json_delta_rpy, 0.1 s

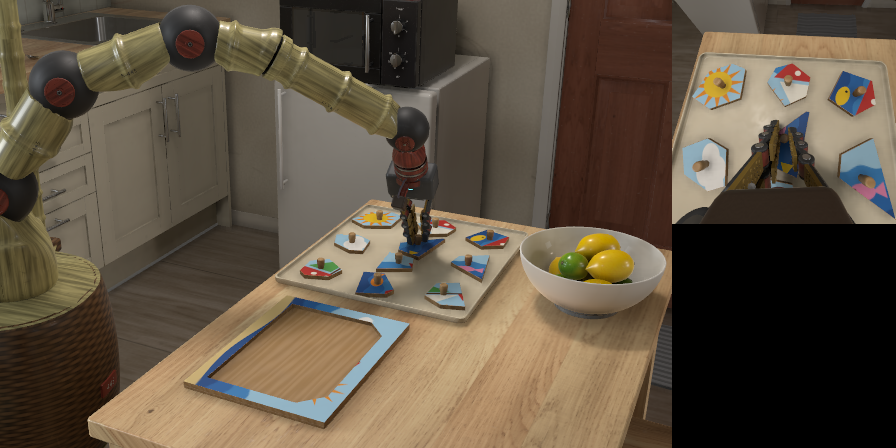R 735 359 42, 6 43 -90, 99 -14 0, 13. Base. Camera 903 -1303 743, -19 91 -38, 98 20 0

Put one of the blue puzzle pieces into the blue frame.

{"arm": {"position": {"x": 0.2, "y": 0.2, "z": 3.1}, "grip": 0.00}}
